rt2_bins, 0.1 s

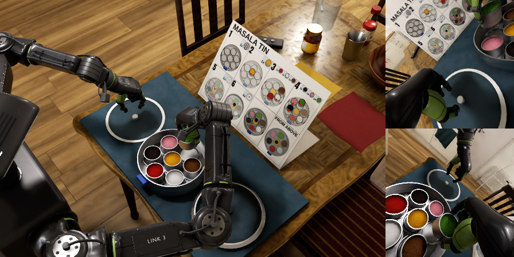R 512 -42 114, 0 0 -100, -1 100 0, 32, tips 15 15 124, 15 80 126, 6 45 63, -11 43 56, -22 42 50. L 464 197 73, 0 0 -100, -94 34 0, 21, tips 15 -22 124, 15 -71 125, 7 -44 74, -10 -40 67, -22 -39 60. Base. Camera 38 -652 1158, 38 48 -79, 77 -63 0

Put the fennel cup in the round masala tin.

0 128 128 123 128 128 128 209 128 128 128 128 128 128 128 128 128 128 128 128 128 128 128 129 128 124 128 128 128 200 128 128 128 128 128 128 128 128 128 128 128 128 128 128 128 128 128 128
